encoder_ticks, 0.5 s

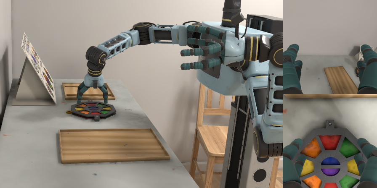R joints 83 53 -99 93 -110 90 43, 498 -340 51, 0 -34 -94, -100 0 0, 102, tips 19 -59 131, 19 59 131, -19 59 131, -19 -59 132. L joints 4 39 68 125 -79 87 -88, 372 424 427, 89 -46 -7, -41 -85 34, 112, tips 19 66 131, 19 -66 131, -19 -66 131, -19 66 131. Torso joints 672. Base. Camera 742 1346 585, -26 -92 -28, -97 25 7
2995,2649,926,3107,798,3067,2538,102,19,-59,131,19,59,131,-19,59,131,-19,-59,132,2089,2489,2826,3474,1154,3043,1042,112,19,66,131,19,-66,131,-19,-66,131,-19,66,131,672,0,0,2048

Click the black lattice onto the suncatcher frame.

2986,2503,918,3086,817,3095,2661,102,19,-59,131,19,59,131,-19,59,131,-19,-59,131,2089,2489,2827,3475,1155,3043,1043,112,19,66,131,19,-66,131,-19,-66,131,-19,66,131,672,0,0,2048
